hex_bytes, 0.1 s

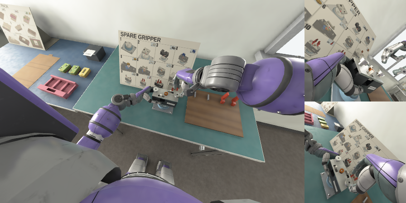R 121 377 268, 0 100 1, -32 -1 95, 32, tips 15 23 125, 24 70 126, 7 70 125, -10 40 66. L 48 482 292, 94 19 -29, -29 0 -96, 50, tips 15 -14 124, 21 -78 126, 5 -79 125, -12 -79 122. Base. Head 15 61. Camera 1402, 0 87 48, 100 0 0

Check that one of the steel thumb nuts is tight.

8848667FF7FF801756A9780080080080080E800800800800800800800800800800800800800A32800800800800800800800800800800800800800800800800800
